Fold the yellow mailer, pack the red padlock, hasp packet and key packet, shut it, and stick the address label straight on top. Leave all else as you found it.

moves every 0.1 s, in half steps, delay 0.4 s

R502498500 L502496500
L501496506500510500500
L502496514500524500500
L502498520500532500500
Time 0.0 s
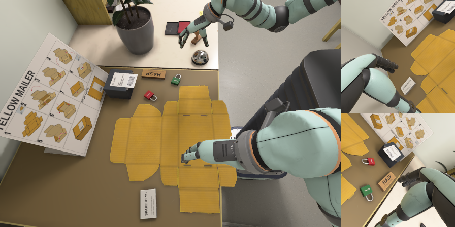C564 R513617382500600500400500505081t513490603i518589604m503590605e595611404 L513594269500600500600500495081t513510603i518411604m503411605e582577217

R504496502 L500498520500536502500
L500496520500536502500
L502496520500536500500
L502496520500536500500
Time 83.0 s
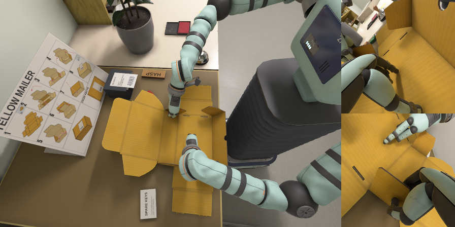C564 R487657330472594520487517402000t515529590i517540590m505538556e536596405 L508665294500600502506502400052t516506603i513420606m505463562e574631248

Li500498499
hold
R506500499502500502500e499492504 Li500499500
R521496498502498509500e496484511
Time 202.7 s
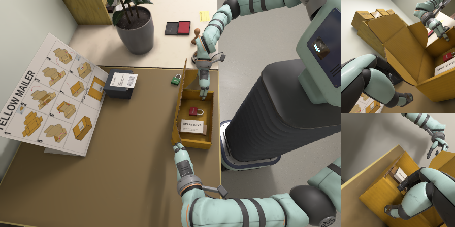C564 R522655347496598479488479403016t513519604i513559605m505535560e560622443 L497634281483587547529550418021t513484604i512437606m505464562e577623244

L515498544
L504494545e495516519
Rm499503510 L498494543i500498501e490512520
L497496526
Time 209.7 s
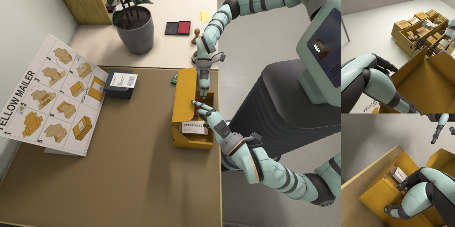C564 R522655347496598479488479403016t513519604i513559605m506536561e560622442 L512613305451565558542576450058t512510603i512415605m505464562e599647254

L452496486479520479500e435430500
L452498486479520477500
L453498489479520477500
L453504489479518479500
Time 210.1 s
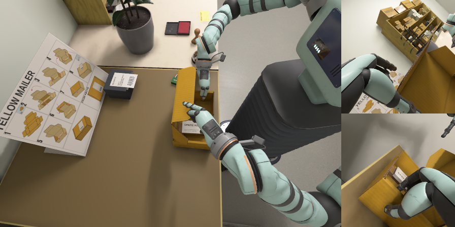C564 R523655347496598479488479403016t513519604i513559605m505536561e560622442 L506607299468582548549558434060t512510603i512412604m505464562e586628240

Rm500502509 L457516490480516482500
L473542494489510488500
L488560505
L500544523
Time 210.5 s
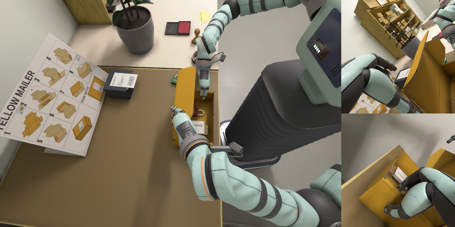C564 R522655347496598479488479403016t513519604i513559605m505536561e560622443 L496607295489592538545538419060t512510603i512412604m505464562e572613242

L505516541
L507502550
L509500550499500502500
L516502530500500508500
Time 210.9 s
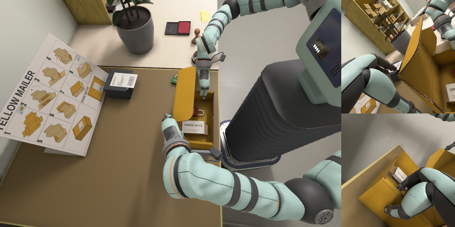C564 R522655347496598479488479403016t513519604i513559605m505536561e560622443 L492617295499595532542530414060t512510603i512412604m505464562e566608247

L526504510501500517500
L531506501504500522500
L530508498504500524500t500496502
L530508498504500524500
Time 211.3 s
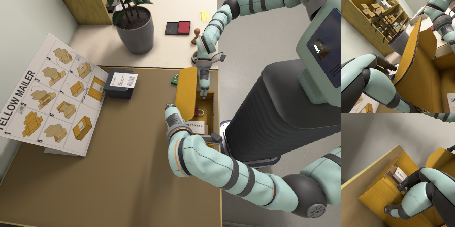C564 R522655347496598479488479403016t513519604i513559605m505536561e560622443 L493618304497595531542530414063t513513602i512412604m505464562e565611250

L530510498504500524500t500495502m500500501
L530512498503502526500t499494502
L527512499504502524500m500500501e541546503
L516508501502500515500m500500501e525532507
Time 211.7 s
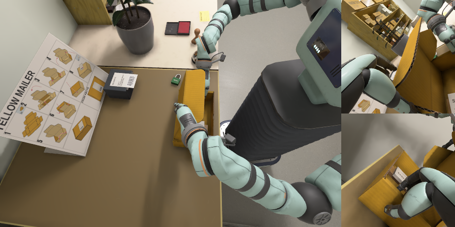C564 R523655347496598479488479403016t513519604i513559605m505536561e560622443 L499619304481592533537538415063t513513602i512412604m505463562e572619246

Rm499501509
hold
Lt499497501
R501510502t500497500i500503500 Lt499495501i500503501m500501501
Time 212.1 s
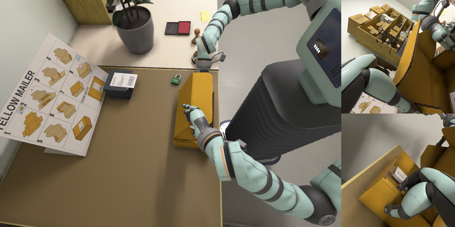C564 R523655347496598479488478403016t513519604i513559605m505536561e560622443 L505621304465587535529546416061t514511603i512412604m505463562e581628244

R505482504t500496500i500504500 L498502501501500498500t499494502
R511448505501502498500 L495502503499500496500t500490503i501506502m500501499
R516430517494508500500m500501501 L495502503500500494500t500489503i501506502m500500498
R519434535489512503500m500501496 L498502501500498494500t499489502i500506502m500500498
R521452556482518503500m500501495e553492561 L498500501499498496500t498490501i500505501m500500498
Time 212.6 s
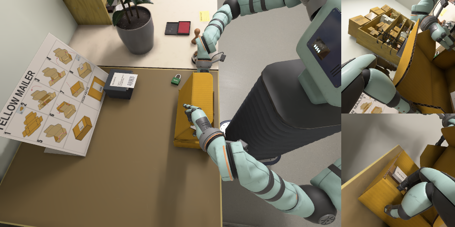C564 R523654348496598479488479403017t513519604i513560605m505536562e560622443 L505621304465587535528546416059t513509604i512413604m505463562e582629245

R518468570478522504500m500501496e576502570 L496498501499500496500t498491501i500504501m500500498
R504472574480520505500m500500498 L496498501499500496500t498490501i500504501m500500498
R486468565482518503500m501499498 L496498499499500496500t498503499i500494498m500502504
R460466538486514504500 L496496499502500494500t497505499m500503505
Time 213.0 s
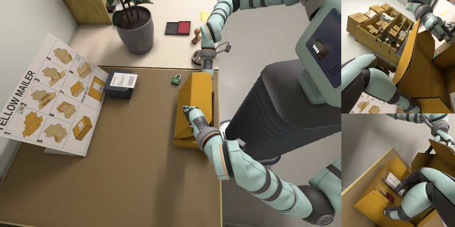C564 R525643351494597475483475405022t512516604i513564605m504537568e561616449 L504621304468588535531544416050t515504605i513420607m505462560e581628244

R437466511489510503500 L496496499502498494500t497505498m500503505
R428472483488514505500 L496500499499498496500t498501499m500501503
R437480465486516506500 L496500499499500496500m500501503
R474490459490512505500 Lt500497501
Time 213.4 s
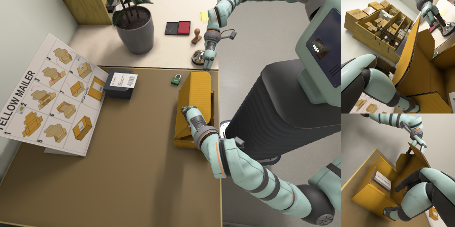C564 R525635366487592463470461413023t512515604i513563605m505537564e576614463 L503620304471590534533542415047t515502605i513423607m505462559e579626244

R512500458
R525502455 Lt501495502
R523504455 L506502500499500502500t501494502
R520508468i500501500 L515508500501500513500
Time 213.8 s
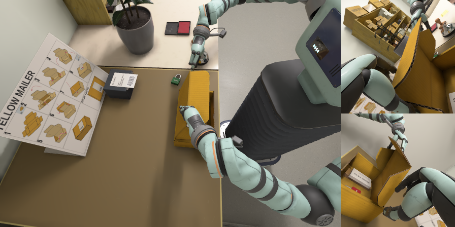C564 R511630364480587456463451421022t512515604i513563605m505537563e571616458 L502620304475591534535541416055t511509603i513420607m505464563e577624244

R520514487 L526514497504500524500t501494501
R522518496 L534518497504500528500t501494501m501499501
R522518496i499503500 L536520498504500530500t501494501m501499500
R518520497e516522496 L534522499504500530500t500494501
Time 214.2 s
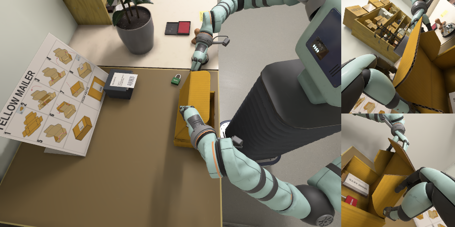C564 R514630354478587455462450422021t512515604i513562605m506537563e568620453 L502620304475591534535541416053t512508604i513420607m505464564e578624244

R517524499 L532524499503500532500
R517524499 L532526499503500532500
R517524499i500503500 L532528499503500532500e564556537
R515524500 L527530499503500532500e564552545
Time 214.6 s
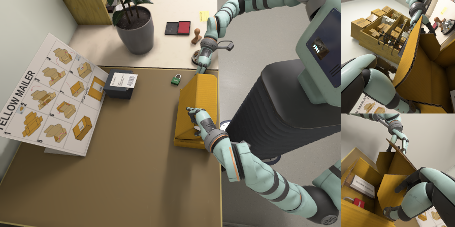C564 R518634353478586455462450422021t512515604i513561605m506537563e571624453 L508622303457583535526549417052t513506604i513420606m506463563e588634244

R511524499i500504500 L525530499503500532500m500501500
R509526498 L525532499503500532500
R509524498i500504501 L523532498503500532500
R509514498 L515520498502500521500t499495501m499502500
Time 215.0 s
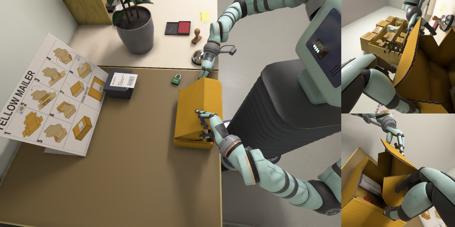C564 R522640352478586455462450422022t512515604i512562605m506537563e575628452 L514627303439570537513556418051t513505604i513420606m506463563e601645250

hold
hold
Ri501503500
R498494501502500499500t500498500i501505500 Lt499498501i500493498
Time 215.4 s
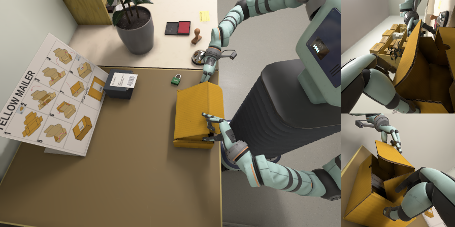C564 R523645352478586455462450422022t512515604i512563605m506537563e578631452 L518633302424553539499559419051t513505604i513420606m506463563e614654259

R484474518512498493500t500493500i501511499 Lt499501500i500491497
R469456535524500488500t500487500i500518498 Lt499502500
R459458526529504485500t500484500i500524497 Lt500501499
R457466506530508484500t500484500i501523496 Lt500501500m500500499
